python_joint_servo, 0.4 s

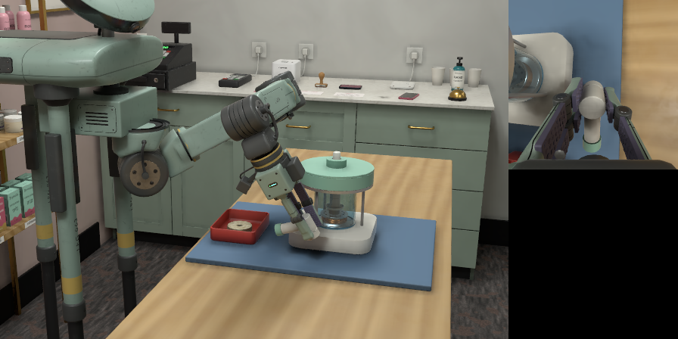R joints -30 115 74 118 88 102 92, 651 -185 91, 45 19 -87, 3 -98 -20, 27. Torso joints 602. Base. Camera 879 -1408 564, -25 93 -28, 96 26 0
arm.servo_j([-0.518, 2.015, 1.299, 2.058, 1.528, 1.788, 1.606])
arm.gripper.move(0.027)
torso.move(0.602)
base.move(0.000, 0.000, 0.000)

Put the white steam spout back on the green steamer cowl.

arm.servo_j([-0.559, 2.072, 1.126, 1.866, 1.389, 1.913, 1.788])
arm.gripper.move(0.016)
torso.move(0.603)
